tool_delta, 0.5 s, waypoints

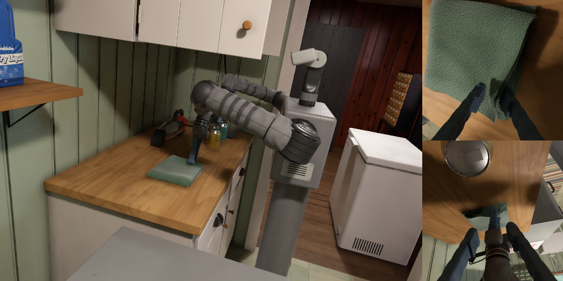R 65 383 1485, -25 73 -63, 93 0 -37, 46. L -14 538 1279, -11 91 -39, 21 41 89, 25. Camera 579, 4 32 95, 99 -14 0

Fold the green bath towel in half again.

R500500500 L553518487500502499500
